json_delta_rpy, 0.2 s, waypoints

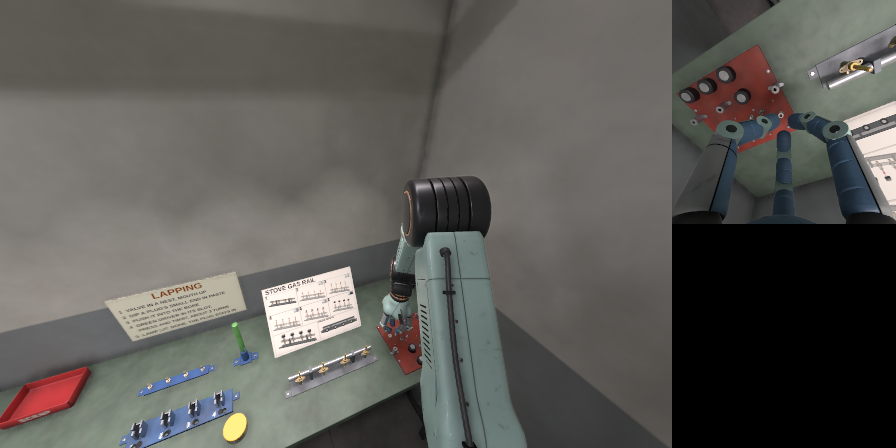R 293 -315 119, 0 1 -100, 97 25 0, 13, tips 0 -14 146, 12 7 146, -13 7 147. Base. Camera 41 152 800, 67 -56 -49, -64 -77 0

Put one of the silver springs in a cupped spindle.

{"arm": {"position": {"x": -7.3, "y": -37.0, "z": -7.6}, "rotation": {"roll": -0.5, "pitch": -0.3, "yaw": -9.6}, "thumb": {"thumb_x": 0.0, "thumb_y": 0.3, "thumb_z": 0.1}, "index": {"index_x": 0.2, "index_y": -0.4, "index_z": 0.1}, "middle": {"middle_x": 0.1, "middle_y": -0.2, "middle_z": 0.1}}}
